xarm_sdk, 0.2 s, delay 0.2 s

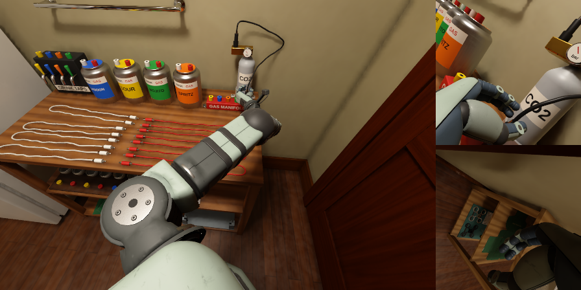R 166 -504 165, -65 39 -66, -12 -90 -41, 26, tips 13 20 104, 20 58 105, 5 59 105, -8 34 56. L 655 543 115, 87 49 -7, 50 -87 2, 15, tips 13 -26 104, 20 -53 105, 6 -53 105, -8 -34 56. Base. Head 52 50. Camera 102 60 581, 40 50 -77, 78 -62 0
right.set_servo_cartesian([166.2, -504.3, 165.2, -147.9, 39.3, 13.9])
right.set_gripper_position(272)
right.move_thumb(12.7, 20.1, 104.3)
right.move_index(19.9, 58.4, 105.3)
right.move_middle(5.1, 58.6, 105.5)
right.move_ring(-8.4, 33.8, 55.7)
left.set_servo_cartesian([654.9, 543.1, 115.3, 168.1, -85.7, 41.6])
left.set_gripper_position(157)
left.move_thumb(12.8, -25.5, 104.4)
left.move_index(20.0, -52.9, 105.3)
left.move_middle(5.7, -53.1, 105.1)
left.move_ring(-8.3, -33.8, 55.8)
base.move(0.0, 0.0, 0.0)
head.move(51.6, 50.0)

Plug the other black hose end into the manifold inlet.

right.set_servo_cartesian([166.3, -504.3, 165.1, -147.9, 39.3, 13.9])
right.set_gripper_position(274)
right.move_thumb(12.5, 20.0, 104.4)
right.move_index(20.1, 58.2, 105.5)
right.move_middle(5.1, 58.8, 105.5)
right.move_ring(-8.4, 33.7, 55.4)
left.set_servo_cartesian([654.8, 543.4, 115.1, 168.2, -85.7, 41.6])
left.set_gripper_position(25)
left.move_thumb(12.9, -31.5, 104.4)
left.move_index(20.0, -45.4, 105.4)
left.move_middle(5.7, -45.5, 105.2)
left.move_ring(-8.4, -33.6, 55.4)
